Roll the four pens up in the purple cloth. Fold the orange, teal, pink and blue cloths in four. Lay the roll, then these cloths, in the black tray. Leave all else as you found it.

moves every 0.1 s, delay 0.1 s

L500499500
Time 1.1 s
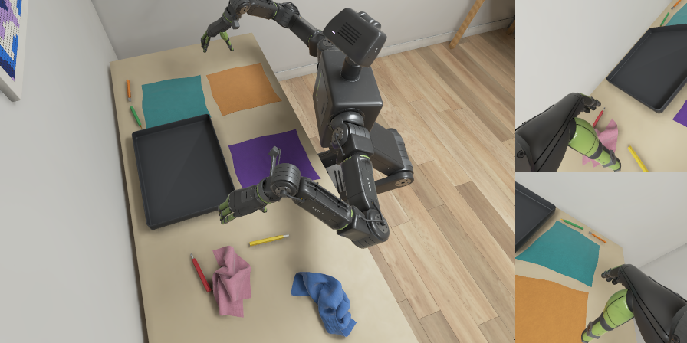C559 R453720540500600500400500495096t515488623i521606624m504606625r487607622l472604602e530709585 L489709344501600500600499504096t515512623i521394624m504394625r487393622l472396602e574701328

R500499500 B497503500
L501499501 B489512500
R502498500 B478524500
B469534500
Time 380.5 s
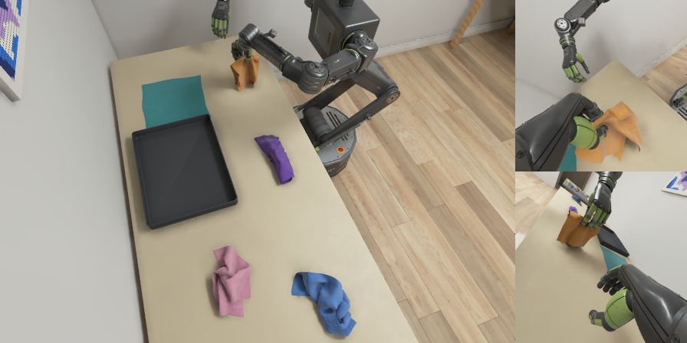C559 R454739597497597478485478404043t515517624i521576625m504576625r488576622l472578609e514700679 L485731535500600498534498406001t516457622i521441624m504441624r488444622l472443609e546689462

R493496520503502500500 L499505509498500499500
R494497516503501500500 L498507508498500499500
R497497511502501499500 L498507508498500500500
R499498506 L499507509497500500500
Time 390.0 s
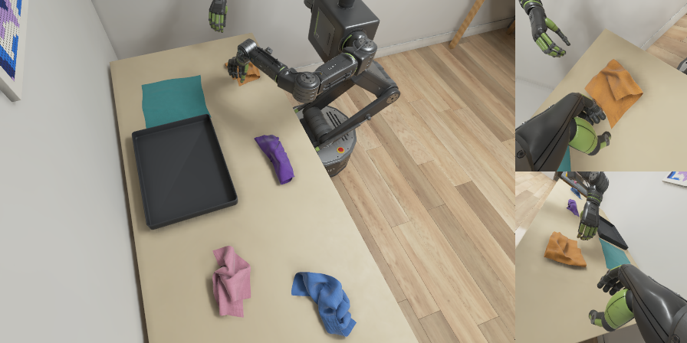C559 R451737606497598483482483403043t515517624i521576625m504576625r488576622l472578609e516700680 L478753530491598482534486407024t516470623i521432625m504431625r487430622l473428609e542703464

L501510498
L501508498
L501506499
L501505500
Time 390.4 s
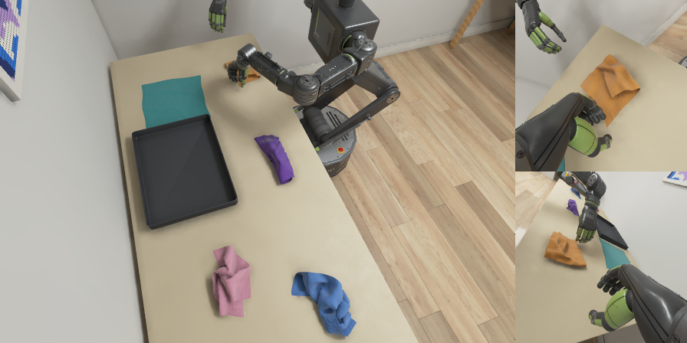C559 R451737606497598483482483403043t515517624i521576625m504576625r488576622l472578609e516700680 L478757530491598482534486407030t515476624i521431626m504430625r487430622l473428609e542705463

L501503500
L501502499
hold
hold
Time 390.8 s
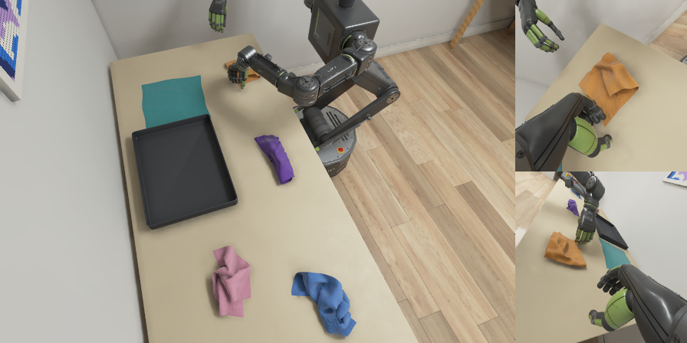C559 R451737606497598483482483403043t515517624i521576625m504576625r488576622l472578609e516700680 L478759530491598482534486407030t515476624i521431626m504430625r487430622l473428609e542706463

hold
L501499501
L500499501
L499499502
L499499503
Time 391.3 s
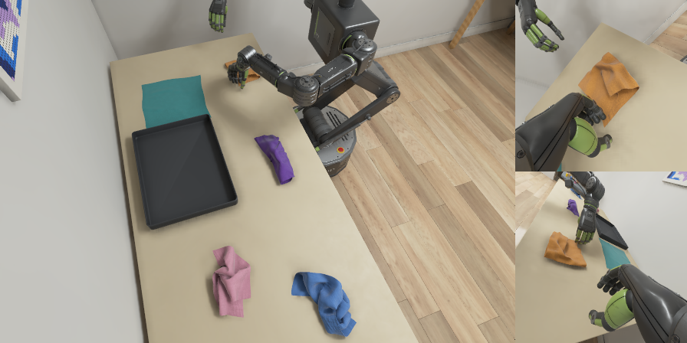C559 R451737606497598483482483403043t515517624i521576625m504576625r488576622l472578609e516700680 L477759530491598482534486407030t515476624i521431626m504430625r487430622l473428609e542706464

L498499503i501499499
L498499503
L498499503i500499500
L498499503
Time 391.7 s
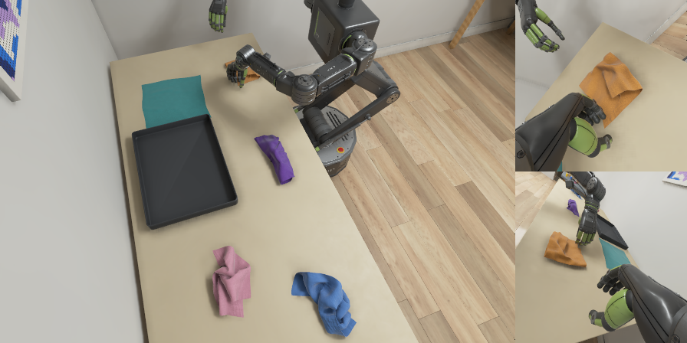C559 R451737606497598483482483403043t515517624i521576625m504576625r488576622l472578609e516700680 L476759532491598482534486407030t515476624i522431625m504430625r487430622l473428609e541706465

L499499503
L499499503
L498499503
L498499503
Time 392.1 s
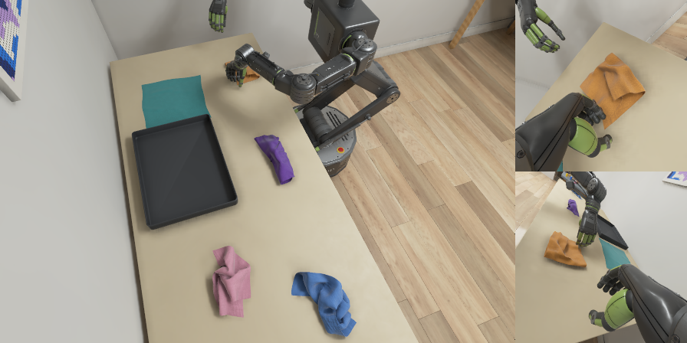C559 R451737606497598483483483403043t515517624i521576625m504576625r488576622l472578609e516700680 L475759533491598482534486407030t515476624i521431625m504430625r487430622l473428609e539707467

L498499503
L498499502
L498499502
L499499503
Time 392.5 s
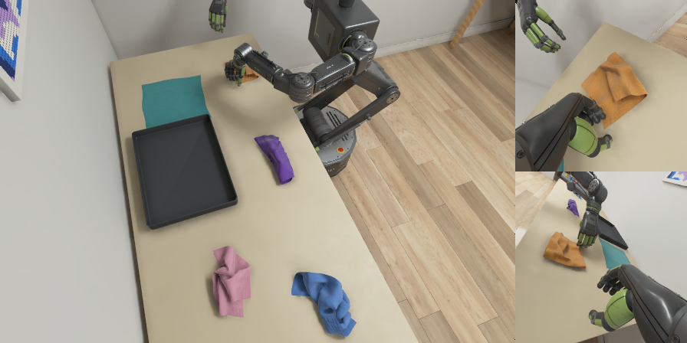C559 R451737606497598483482483403043t515517624i521576625m504576625r488576622l472578609e516700680 L474759535491598482534486407030t515476624i521431625m504430625r487430622l473428609e539707468

L499499503
L498498503
L498498503
L499498503
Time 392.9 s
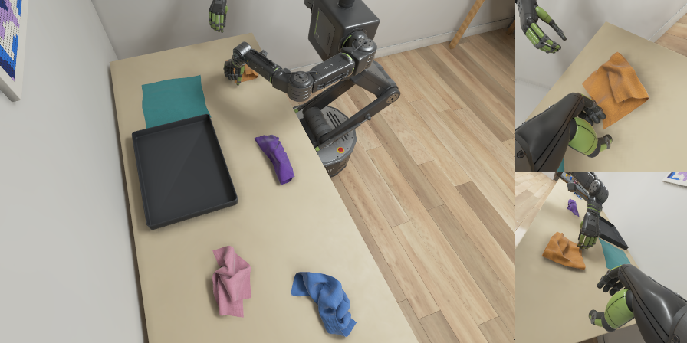C559 R451737606497598483482483403043t515517624i521576625m504576625r488576622l472578609e516700680 L473759536491598482534486407030t515476624i521431625m504430625r487430622l473428609e537707470

L499498503
L498498503
L499498502
L500498501
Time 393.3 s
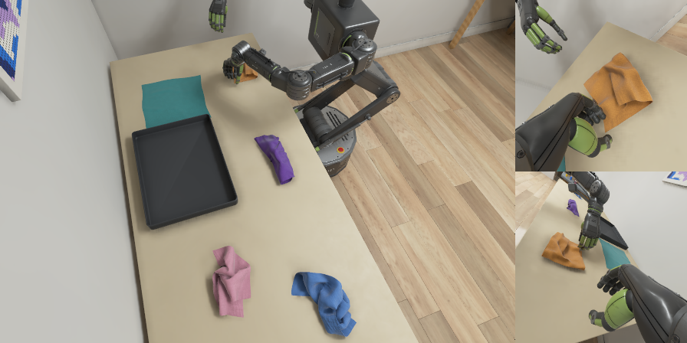C559 R451737606497598483482483403043t515517624i521576625m504576625r488576622l472578609e516700680 L472759538491598482534486407030t515476624i521431625m504430625r487430622l473428609e536707471

Le498495502
hold
hold
hold
